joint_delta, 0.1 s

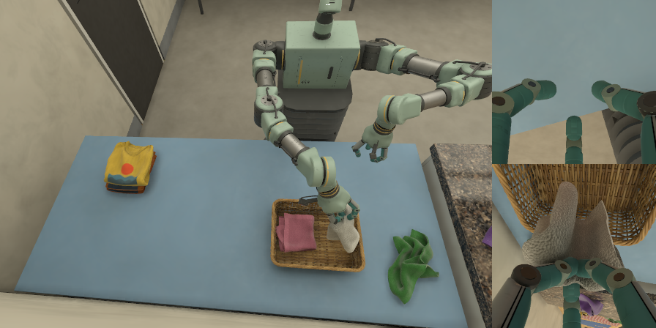R joints 101 0 -92 38 -93 84 42, 690 61 1003, 21 43 -88, -87 48 3, 4, tips 0 -2 145, 1 7 146, -19 8 144. L joints 116 40 -101 113 -104 106 -42, 435 176 989, 0 0 -100, 18 -98 0, 41, tips 0 29 147, 25 -14 147, -24 -14 147. Torso joints 280. Base. Camera 978 -167 1835, -49 -10 -87, -8 99 -7

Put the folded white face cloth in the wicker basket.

R500501500501500499501532t500527479i467475462m533485476 L500500500500500500500501t500499500i500500500m500500500 B500500500
